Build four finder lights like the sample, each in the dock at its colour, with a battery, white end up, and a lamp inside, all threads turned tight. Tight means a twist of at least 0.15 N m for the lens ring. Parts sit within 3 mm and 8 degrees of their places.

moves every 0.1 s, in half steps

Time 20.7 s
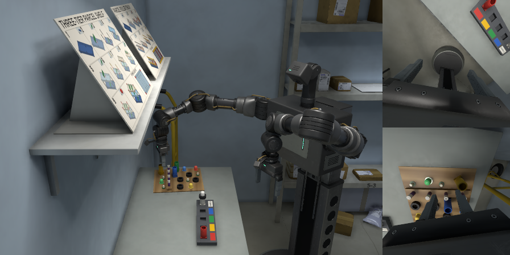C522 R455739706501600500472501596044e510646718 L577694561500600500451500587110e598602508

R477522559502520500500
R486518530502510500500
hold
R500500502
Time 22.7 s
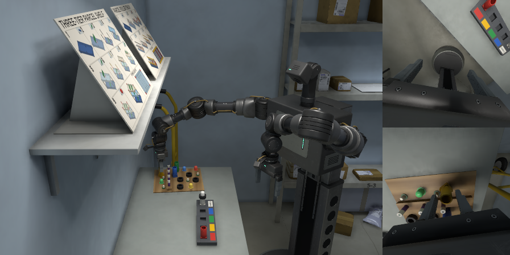C522 R453750707500600500481500598044e508654713 L577694561500600500451500587110e598602508

R500514500
hold
R500500500
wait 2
R500500500500500500479
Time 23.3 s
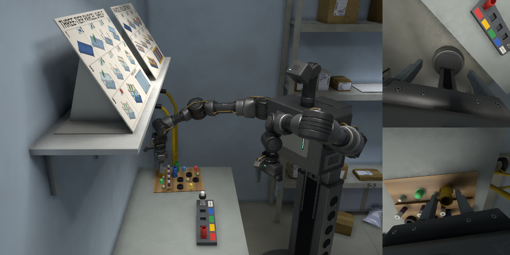C522 R453752707500600500481500598044e508655713 L577694561500600500451500587110e598602508

hold
hold
hold
hold
hold
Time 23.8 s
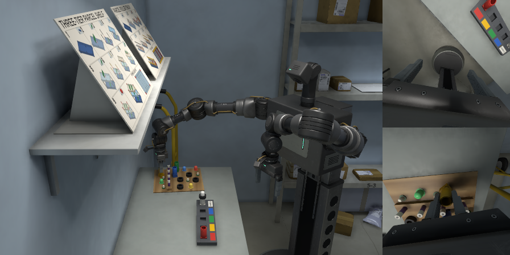C522 R453752707500600500481500598027e508655713 L577694561500600500451500587110e598602508

R500490500
R500476500
R500452500
R500426498
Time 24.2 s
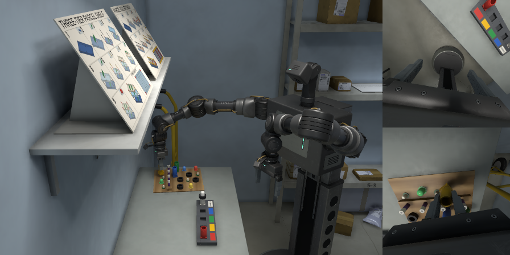C522 R453748707500600500481500598027e509653714 L577694561500600500451500587110e598602508

R506418489500502500500
R513426472500506500500
R526446446500510500500
R537462419500514500500e504470509
